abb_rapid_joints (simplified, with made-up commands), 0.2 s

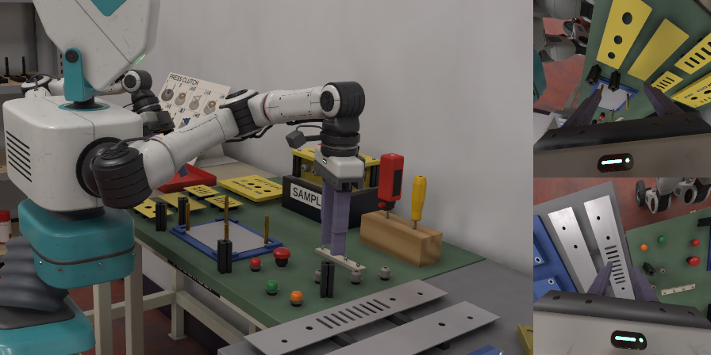R joints 105 -15 77 103 71 103 109, 352 -468 156, -1 0 -100, 35 94 0, 46. L joints 109 77 -92 131 112 -71 2, 365 187 120, 17 -47 -87, 81 57 -15, 100. Torso joints 286. Base. Camera -399 -1337 598, 55 79 -27, 83 -56 3
T_ROB_R: MoveAbsJ [104.8,-15.5,76.9,103.4,71.4,102.9,108.7], v10, fine, tool0;
T_ROB_R: g_MoveTo 45.6;
T_ROB_L: MoveAbsJ [109.5,76.6,-92.3,130.5,112.1,-70.9,1.9], v10, fine, tool0;
T_ROB_L: g_MoveTo 100.0;
Set_torso [285.7];
Set_base [0.0,0.0,0.0];

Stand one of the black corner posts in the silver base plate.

T_ROB_R: MoveAbsJ [110.9,-17.2,84.4,103.4,67.8,96.8,112.4], v150, fine, tool0;
T_ROB_L: MoveAbsJ [108.8,78.3,-92.6,130.7,112.5,-70.4,-1.3], v40, fine, tool0;
